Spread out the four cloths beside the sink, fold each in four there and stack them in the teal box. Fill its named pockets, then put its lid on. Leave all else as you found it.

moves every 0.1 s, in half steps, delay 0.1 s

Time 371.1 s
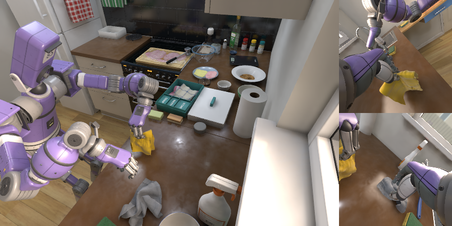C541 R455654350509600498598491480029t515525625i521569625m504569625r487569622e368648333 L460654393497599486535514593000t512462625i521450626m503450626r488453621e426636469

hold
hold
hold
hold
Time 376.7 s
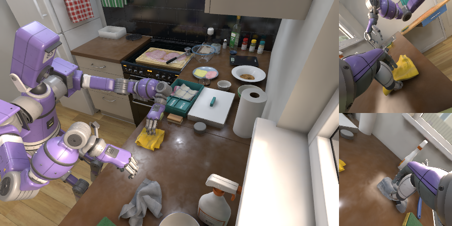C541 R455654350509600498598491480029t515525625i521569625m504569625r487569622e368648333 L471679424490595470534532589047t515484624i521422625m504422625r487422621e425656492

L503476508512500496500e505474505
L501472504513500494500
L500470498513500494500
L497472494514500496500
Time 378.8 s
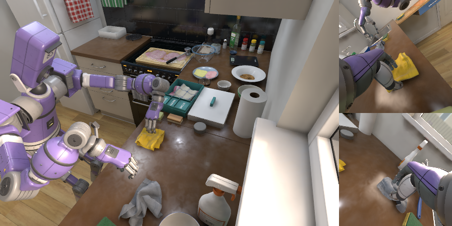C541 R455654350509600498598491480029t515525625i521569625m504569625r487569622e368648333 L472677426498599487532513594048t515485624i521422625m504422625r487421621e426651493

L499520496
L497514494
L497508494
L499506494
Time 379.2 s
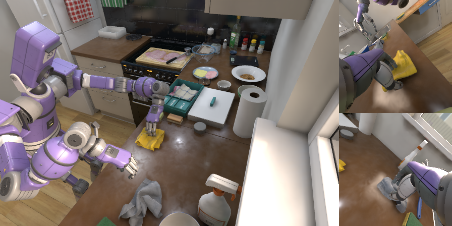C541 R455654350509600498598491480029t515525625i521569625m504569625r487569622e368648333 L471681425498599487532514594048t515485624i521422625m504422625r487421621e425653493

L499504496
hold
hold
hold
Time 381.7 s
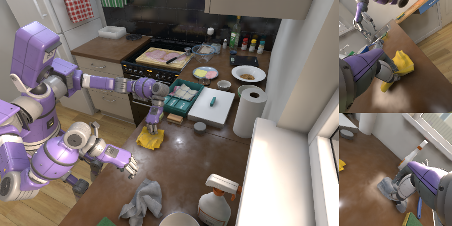C541 R455654350509600498598491480029t515525625i521569625m504569625r487569622e368648333 L471682424498599487532514594001t515462625i521446626m504447626r487452622e425654492

Li500507498m500506499
Lt501481493i499512496m500506497
Lt503465484i497520491m501510494
Lt505454475i496526487m501513492
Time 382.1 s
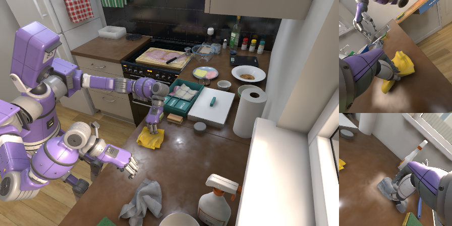C541 R455654350509600498598491480029t515525625i521569625m504569625r487569622e368648333 L471682424498599487532514594000t515463626i522449626m504450626r487453622e425654492

Li496525487
hold
Lt505456476
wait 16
L500494498
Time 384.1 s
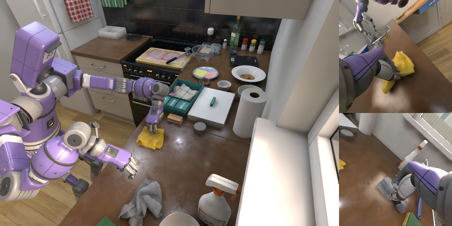C541 R455654350509600498598491480029t515525625i521569625m504569625r487569622e368648333 L471682424498599487532514594000t516461626i522448626m507450626r487453622e425654492

L499488496
L497480494502500500500
L497474492
L497468490504500499500
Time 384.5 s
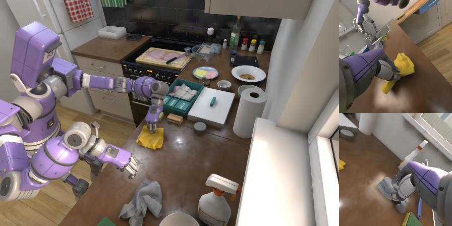C541 R455654350509600498598491480029t515525625i521569625m504569625r487569622e368648333 L471679423498599487532513594000t516461626i522448626m507450626r487453622e426653492

L497464490504500499500
L497460492504498499500e504472497
L497462494504496499500
L497462494502494500500
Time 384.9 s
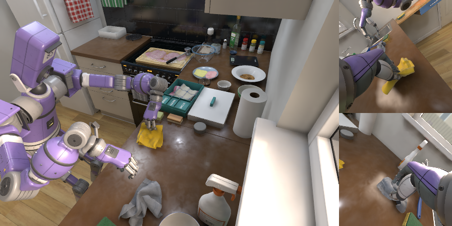C541 R455654350509600498598491480029t515525625i521569625m504569625r487569622e368648333 L470670422498600490531510595000t516461626i522448626m507450626r487453622e427646490

L497464494502494500500
L497462494502492498500
L497464494502490498500
L500472498502490500500
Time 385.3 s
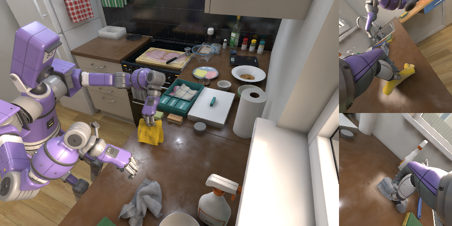C541 R455654350509600498598491480029t515525625i521569625m504569625r487569622e368648333 L470662420500600492525508596000t516461626i522448626m507450626r487453622e427643490

L500478498502492500500
L500484498500494500500
L500488500500496500500
L500494500
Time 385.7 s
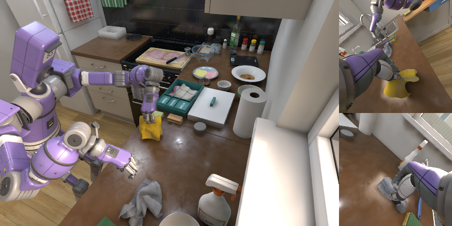C541 R455654350509600498598491480029t515525625i521569625m504569625r487569622e368648333 L470659420500600492521507598000t516461626i522448626m507450626r487453622e427642490

hold
hold
hold
hold
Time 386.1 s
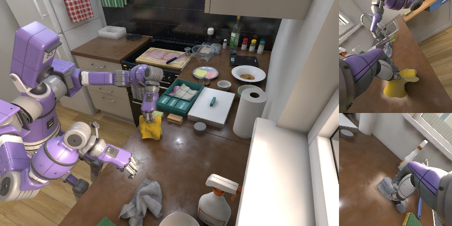C541 R455654350509600498598491480029t515525625i521569625m504569625r487569622e368648333 L470658420500600493520507598000t516461626i522448626m507450626r487453622e427641490

hold
hold
hold
hold
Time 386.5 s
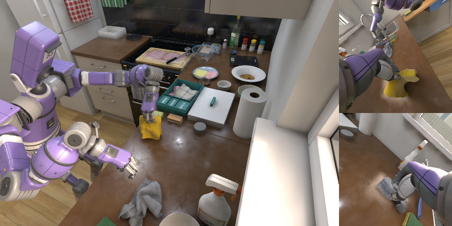C541 R455654350509600498598491480029t515525625i521569625m504569625r487569622e368648333 L470658420500600493520507598000t516461626i522448626m507450626r487453622e427641490

hold
hold
hold
hold
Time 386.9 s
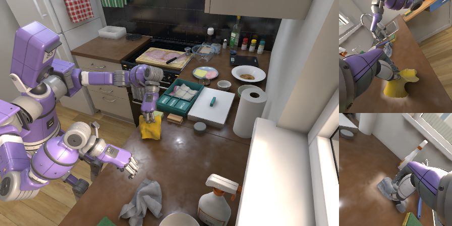C541 R455654350509600498598491480029t515525625i521569625m504569625r487569622e368648333 L469658420500600493520507598000t516461626i522448626m507450626r487453622e427641490

hold
hold
L499494504500496500500
L499486508502490500500
L498476512502482502500
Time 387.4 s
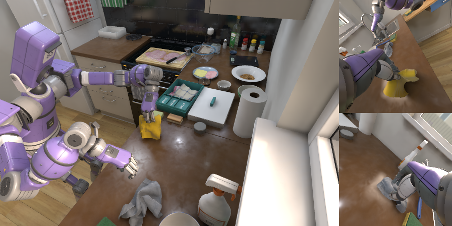C541 R455654350509600498598491480029t515525625i521569625m504569625r487569622e368648333 L469657421500600493518507598000t516461626i522448626m507450626r487453622e427641491

L496468517504478501500
L497464519504476501500
L497462519504474501500
L497462521504472501500
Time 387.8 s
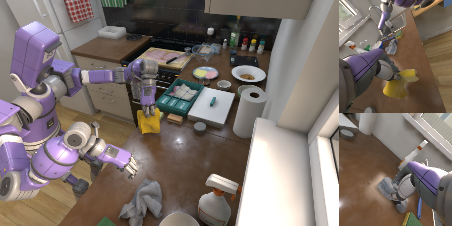C541 R455654350509600498598491480029t515525625i521569625m504569625r487569622e368648333 L469650424500600496502504600000t516461626i522448626m507450626r487453622e427639495

L497464521504472501500
L499466518504476501500e497474521
L498472514504482501500
L497480510502486500500
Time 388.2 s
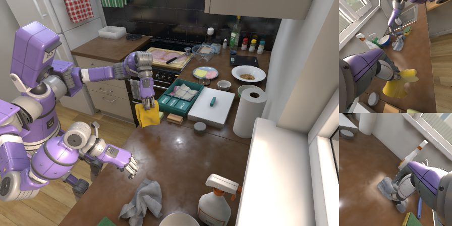C541 R455654350509600498598491480029t515525625i521569625m504569625r487569622e368648333 L468643429500600499483501599000t516461626i522448626m507450626r487453622e427635500

L499488506500490500500
hold
hold
hold
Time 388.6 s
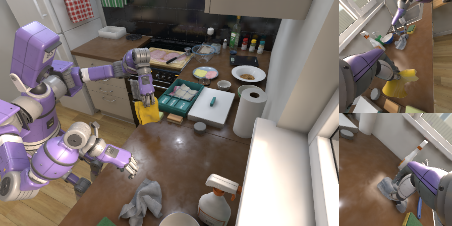C541 R455654350509600498598491480029t515525625i521569625m504569625r487569622e368648333 L468641430500600499477501597000t516461626i522448626m507450626r487453622e426633502

B501500500
B510500500
B524500500
B540500500
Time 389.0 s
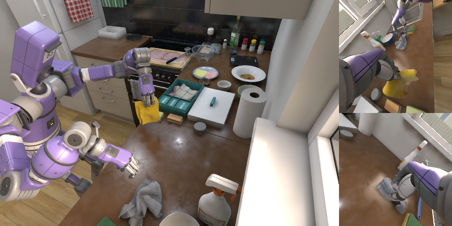C541 R457653349509600498597490480029t515525625i521569625m504569625r487569622e369648332 L469640429500600499477501597000t516461626i522448626m507450626r487453622e428633501

B549500500
B551500500
B546500500
B534500500
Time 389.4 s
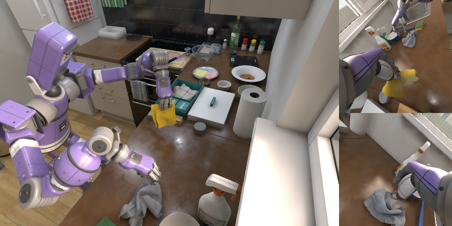C541 R478655343509600498598491480029t515525625i521569625m504569625r487569622e387648327 L491641423500600500477500597000t516461626i522448626m507450626r487453622e446633496

B517500500
hold
hold
hold
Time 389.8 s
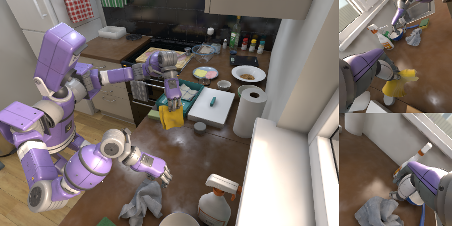C541 R484654341509600498598491480029t515525625i521569625m504569625r487569622e397648324 L497641421500600500477500597000t516461626i522448626m507450626r487453622e455633493

hold
hold
hold
hold
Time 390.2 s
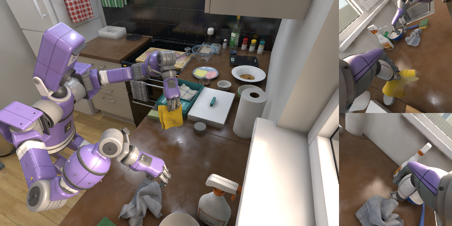C541 R484654341509600498598491480029t515525625i521569625m504569625r487569622e396648324 L496641421500600499477500597000t516461626i522448626m507450626r487453622e455633493

hold
hold
hold
hold
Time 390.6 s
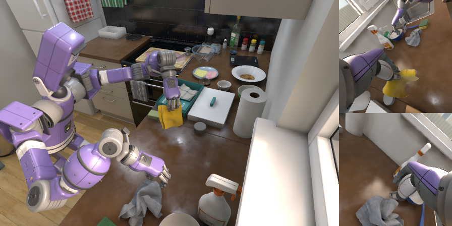C541 R484654341509600498598491480029t515525625i521569625m504569625r487569622e396648324 L496641421500600499477500597000t516461626i522448626m507450626r487453622e455633493

hold
hold
hold
hold
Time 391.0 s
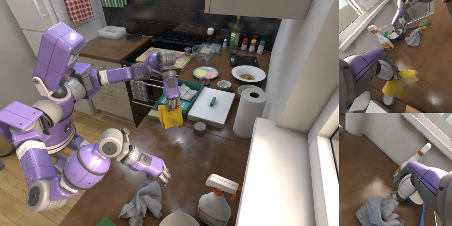C541 R484654341509600498598491480029t515525625i521569625m504569625r487569622e396648324 L496641421500600499477500597000t516461626i522448626m507450626r487453622e455633493

hold
hold
hold
hold
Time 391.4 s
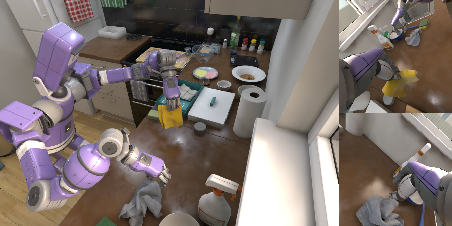C541 R484654341509600498598491480029t515525625i521569625m504569625r487569622e396648324 L496641421500600499477500597000t516461626i522448626m507450626r487453622e455633493

L501500510500496500500
L501498522500494500500
L501496536502490500500
L503494548502486500500
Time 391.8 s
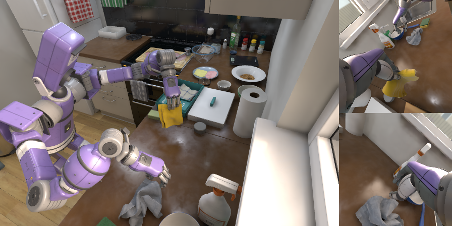C541 R484654341509600498598491480029t515525625i521569625m504569625r487569622e396648324 L497640424500600500474500597000t516461626i522448626m507450626r487453622e454633495

L504494558502484502500
L506496568502482502500
L506496570502480502500
L506494570502480502500
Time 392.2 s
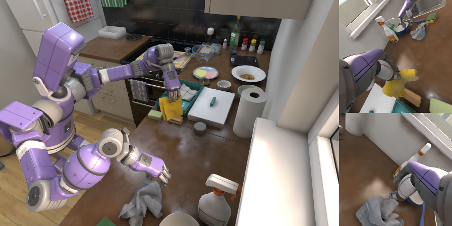C541 R484654341509600498598491480029t515525625i521569625m504569625r487569622e396648324 L498639438500600501462499593000t516461626i522448626m507450626r487453622e452633504

L506494570502482502500
L508496568504482501500
L508498568504482501500
L508498568502480502500e478492542
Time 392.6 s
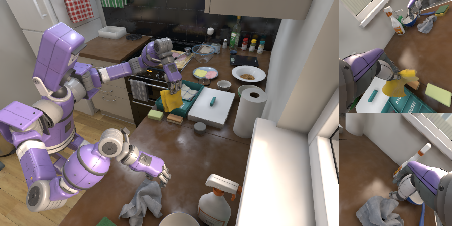C541 R484654341509600498598491480029t515525625i521569625m504569625r487569622e396648324 L499638452498600503450496586000t516461626i522448626m507450626r487453622e448634513

L508498570502480502500
L508498570502482502500
L511500573502480502500
L513500577504478501500
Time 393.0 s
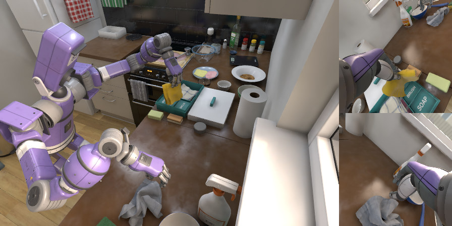C541 R484654341509600498598491480029t515525625i521569625m504569625r487569622e396648324 L501638468496600504438495578000t516461626i522448626m507450626r487453622e443633521

L514500583504478501500
L513500589502476502500
L513502589502476502500
L515502589502476502500
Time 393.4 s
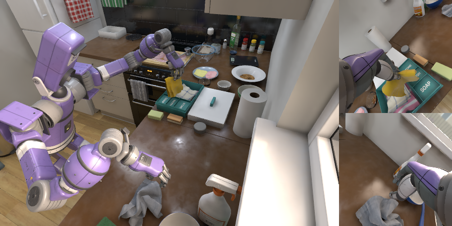C541 R484654341509600498598491480029t515525625i521569625m504569625r487569622e396648324 L503638486494600505425492566000t516461626i522448626m507450626r487453622e439632528

L514502583502478502500
L513502575502480502500
L511502563505482503500
L509502551505486505500
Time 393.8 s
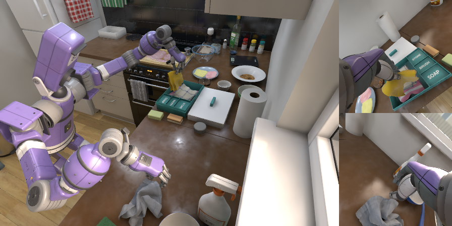C541 R484654341509600498598491480029t515525625i521569625m504569625r487569622e396648324 L506639503492600505416490553000t516461626i522448626m507450626r487453622e435632532

L507504531503492506500
L504508514503496506500
L503522504505498507500e502500498
L502536500508498511500e500504498
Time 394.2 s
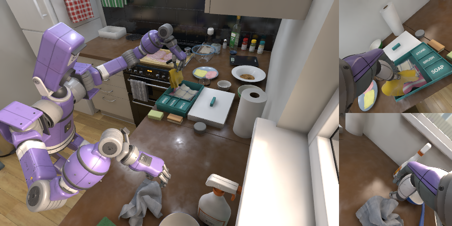C541 R484654341509600498598491480029t515525625i521569625m504569625r487569622e396648324 L507640509487599507414485548000t516461626i522448626m507450626r487453622e435631532

L502534500507500509500
L502526500505500507500
L500514500
hold
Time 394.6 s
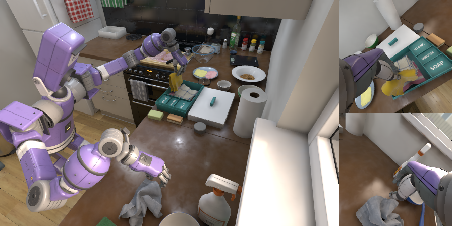C541 R484654341509600498598491480029t515525625i521569625m504569625r487569622e396648324 L507647510480597511415478547000t516460626i522448626m507450626r487453622e436632531

hold
hold
hold
hold
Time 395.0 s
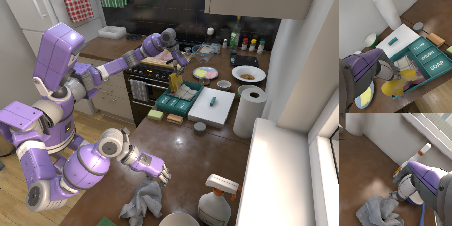C541 R484654341509600498598491480029t515525625i521569625m504569625r487569622e396648324 L507647510481597511415478547000t516460626i522448626m507450626r487453622e436632531

L498498500
hold
hold
hold
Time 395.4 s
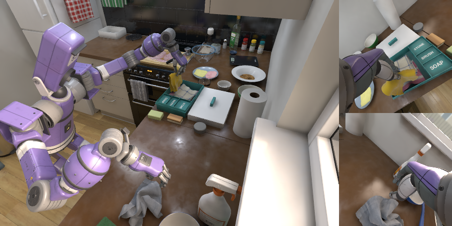C541 R484654341509600498598491480029t515525625i521569625m504569625r487569622e396648324 L507647510481597511415478547000t516460626i522448626m507450626r487453622e436632531

hold
hold
hold
hold
hold
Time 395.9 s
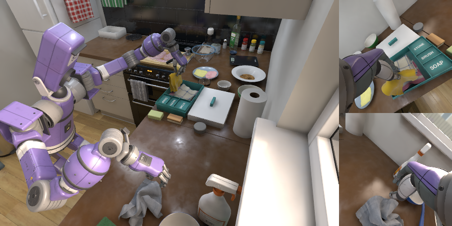C541 R484654341509600498598491480029t515525625i521569625m504569625r487569622e396648324 L507647510481597511415478547000t516460626i522448626m507450626r487453622e436632531

hold
L504504497500500502500
L507508495
L513514492503500504500
L517518491503500504500
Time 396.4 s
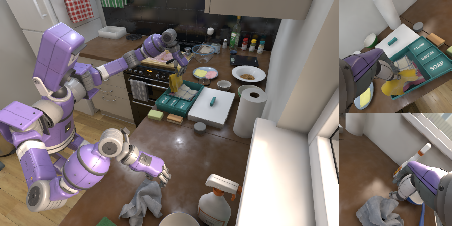C541 R484654341509600498598491480029t515525625i521569625m504569625r487569622e396648324 L508648509480597511415477547000t516460626i522448626m507450626r487453622e436632530

L519522489503500504500
L519526489
L519528489
L521530489
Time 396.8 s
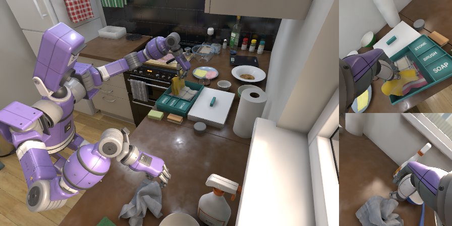C541 R484654341509600498598491480029t515525625i521569625m504569625r487569622e396648324 L512653507477597513415474546000t516460626i522448626m507450626r487453622e439633527

L519532489
L519530491498500498500
L519528491497500494500
L519528491497500492500
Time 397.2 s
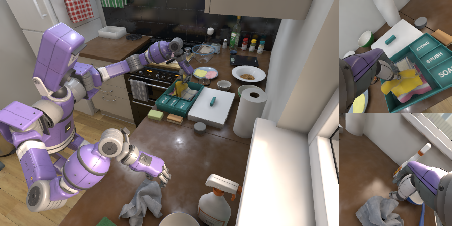C541 R484654341509600498598491480029t515525625i521569625m504569625r487569622e396648324 L516659505478597512415475547000t516460626i522448626m507450626r487453622e441635524

L519528491497500490500
L519528491495500491500
L519528491495500493500
L519526491495500493500
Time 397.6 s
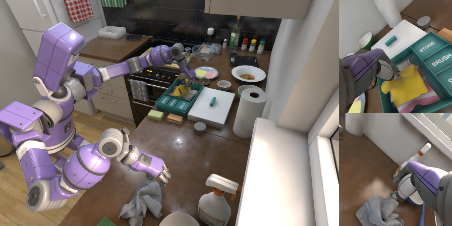C541 R484654341509600498598491480029t515525625i521569625m504569625r487569622e396648324 L521666503484598509414482548000t516460626i522448626m507450626r487453622e441638525

L519528489495500493500
L517524491497500494500
L513522494497500494500
L511516494
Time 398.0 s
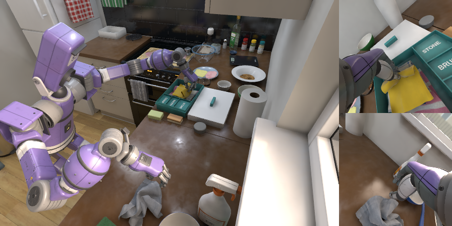C541 R484654341509600498598491480029t515525625i521569625m504569625r487569622e396648324 L525671500489599506413487548000t516461626i522448626m507450626r487453622e441641524

L507512495499498496500
L506508497
L504504499500500498500
hold
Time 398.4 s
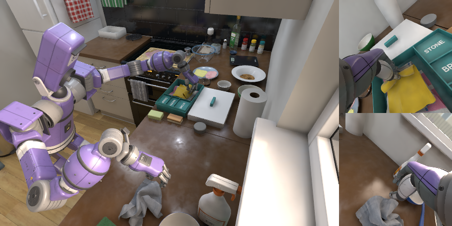C541 R484654341509600498598491480029t515525625i521569625m504569625r487569622e396648324 L526673500491599506413489548000t516461626i522448626m507450626r487453622e441643524

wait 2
L500502500
L502502498498500500500
L504504497498500498500
L504504497
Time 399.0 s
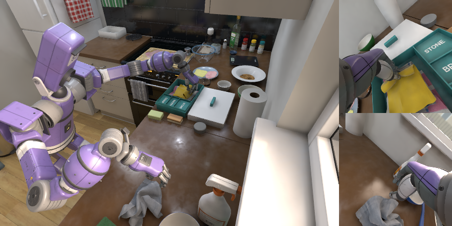C541 R484654341509600498598491480029t515525625i521569625m504569625r487569622e396648324 L527674499491599505413490548000t516461626i522448626m507450626r487453622e441643523

L504504497500500498500
hold
hold
hold
